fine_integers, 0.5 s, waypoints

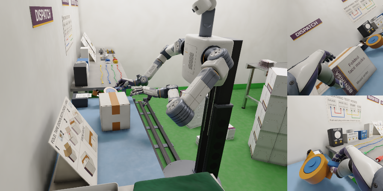R 513 -456 108, 78 28 -55, 56 -71 43, 17, tips 13 30 125, 21 62 125, 4 61 126, -12 59 120, -28 57 109. L 424 -36 184, 62 -24 -75, -69 27 -67, 88, tips 15 5 124, 21 -98 126, 4 -98 125, -13 -99 122, -28 -98 105. Base. Camera 655 1130 702, -20 -90 -38, -98 21 3
51296,-45635,10765,24275,11547,14323,1665,1325,2989,12460,2071,6202,12546,413,6106,12584,-1243,5874,12006,-2792,5733,10931,42392,-3565,18406,-14690,21576,-8210,8818,1487,490,12443,2116,-9829,12571,428,-9827,12529,-1251,-9888,12155,-2752,-9845,10540,0,0,0

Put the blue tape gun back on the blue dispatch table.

49109,-43384,6999,27827,4981,14586,188,1925,6191,11159,2087,4704,11992,447,5469,12339,-1144,5275,11707,-2692,5633,10931,42351,-3545,18429,-14688,21574,-8217,8786,1493,434,12446,2109,-9821,12576,433,-9774,12526,-1247,-9857,12152,-2749,-9865,10573,7,9,1
